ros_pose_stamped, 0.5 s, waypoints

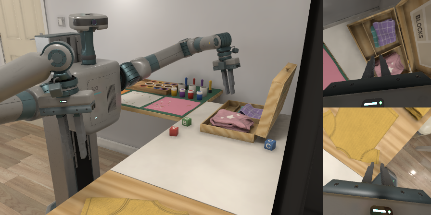R 434 -443 183, 8 0 -100, -86 -50 -7, 24. L 555 460 141, 22 -1 -98, 95 -22 22, 18. Base. Camera 980 -897 549, -49 80 -33, 85 52 -1
right_pose: {position: {x: 0.4338, y: -0.4435, z: 0.1827}, orientation: {x: -0.866, y: 0.498, z: -0.034, w: 0.022}}
right_gripper: {position: 0.0239}
left_pose: {position: {x: 0.5548, y: 0.4603, z: 0.1414}, orientation: {x: 0.777, y: 0.619, z: 0.085, w: 0.072}}
left_gripper: {position: 0.0181}
base: {forward: 0.0000, left: 0.0000, turn_left: 0.000}

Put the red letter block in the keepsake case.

right_pose: {position: {x: 0.4337, y: -0.4439, z: 0.1825}, orientation: {x: -0.866, y: 0.498, z: -0.034, w: 0.023}}
left_pose: {position: {x: 0.5092, y: 0.3595, z: 0.1480}, orientation: {x: 0.877, y: 0.477, z: 0.056, w: 0.034}}
left_gripper: {position: 0.0410}
